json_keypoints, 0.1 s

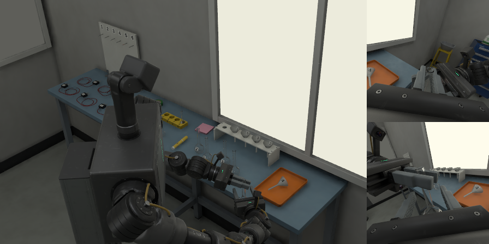R 420 288 162, -15 99 -5, 99 15 0, 60. L 433 275 204, 92 -32 -23, -33 -95 0, 13. Camera 255 -1167 1444, -3 84 -54, 100 -1 -7
{"right": {"points": [437.5, 169.6, 168.4, 380.7, 282.3, 162.4, 459.4, 293.9, 162.5]}, "left": {"points": [322.6, 313.1, 230.7, 427.7, 259.3, 203.7, 438.5, 290.8, 203.7]}}

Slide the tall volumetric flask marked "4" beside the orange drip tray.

{"right": {"points": [440.1, 152.2, 168.2, 383.4, 265.0, 162.2, 462.2, 276.5, 162.3]}, "left": {"points": [320.8, 324.6, 230.6, 428.4, 276.8, 203.5, 436.8, 304.1, 203.5]}}
